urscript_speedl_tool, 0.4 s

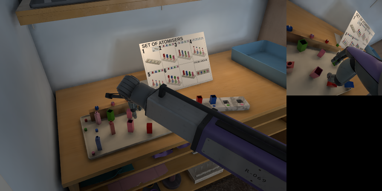R -58 563 683, 1 100 1, 19 -1 98, 36, tips 15 22 122, 24 73 123, 6 73 123, -9 31 78, -18 33 70. Base. Camera 1466, -3 57 82, 100 5 0

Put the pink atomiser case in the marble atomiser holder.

speedl(in_tool([0.046, -0.030, 0.038, 0.00, 0.01, 0.03]), a=5)
rq_move(155)
set_thumb([0.000, 0.000, 0.000])
set_index([0.000, 0.000, 0.000])
set_middle([0.000, 0.000, 0.000])
set_ring([0.000, 0.000, 0.000])
set_little([0.000, 0.000, 0.000])
set_base([0.000, 0.000, 0.000])
